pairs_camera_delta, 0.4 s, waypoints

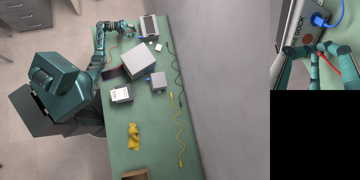R -4 -441 1314, 82 4 57, -57 16 81, 3, tips 0 -5 148, 11 6 150, -11 6 149. Base. Camera 1253, 0 -19 -98

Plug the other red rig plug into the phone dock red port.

position x=+8 y=-3 z=+0 rotation rx=-1.6 ry=-3.5 rz=-2.4 grip=+13 thumb thumb_x=+1 thumb_y=+2 thumb_z=-1 index index_x=-36 index_y=-11 index_z=-28 middle middle_x=+36 middle_y=-10 middle_z=-29 | base forward=+0 left=+0 turn_left=-0.1
